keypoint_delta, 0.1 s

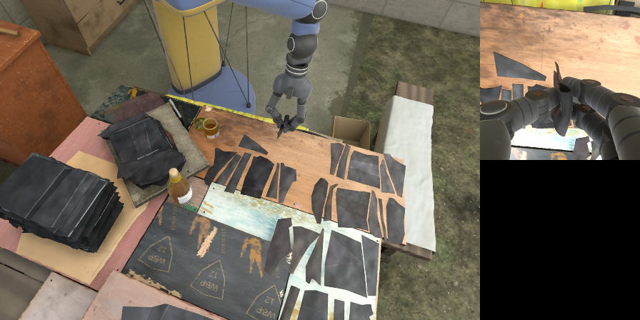R 137 812 632, -9 96 -25, 95 1 -31, 0, tips 0 -10 175, 15 10 177, -15 9 177. Camera 1651, 0 85 52, 100 0 0

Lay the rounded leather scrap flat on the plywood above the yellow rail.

R525516503502500503501500501t500505498i500494498m500493497
